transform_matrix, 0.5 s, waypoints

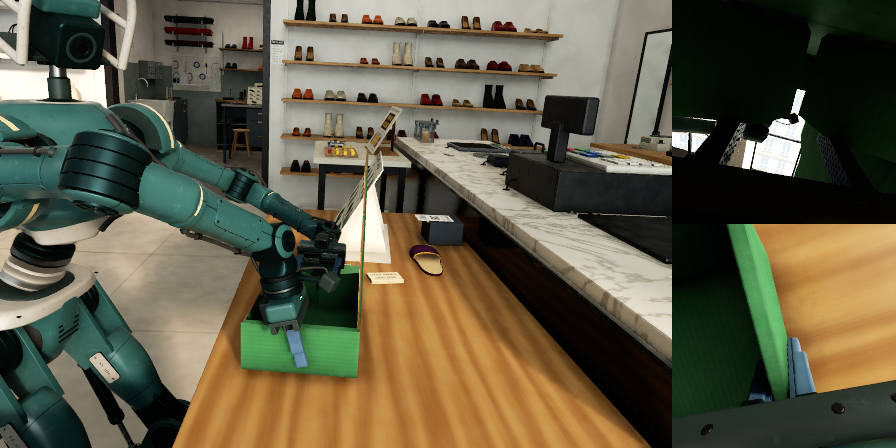R 519 -116 31, 26 2 -96, 6 -100 0, 9. L 492 144 88, 5 -99 -9, 100 6 -1, 72. Base. Camera 675 -893 484, -13 96 -26, 99 15 5
right matrix: 0.962 0.063 0.264 0.519 0.060 -0.998 0.018 -0.116 0.265 -0.002 -0.964 0.031; gripper: 0.009
left matrix: -0.014 0.998 0.055 0.492 0.087 0.056 -0.995 0.144 -0.996 -0.009 -0.088 0.088; gripper: 0.072
base: 0.000 0.000 0.000

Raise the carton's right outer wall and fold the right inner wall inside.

right matrix: 0.963 0.055 0.262 0.519 0.053 -0.998 0.015 -0.117 0.263 -0.001 -0.965 -0.002; gripper: 0.008
left matrix: -0.014 0.998 0.054 0.492 0.096 0.055 -0.994 0.144 -0.995 -0.009 -0.096 0.080; gripper: 0.073
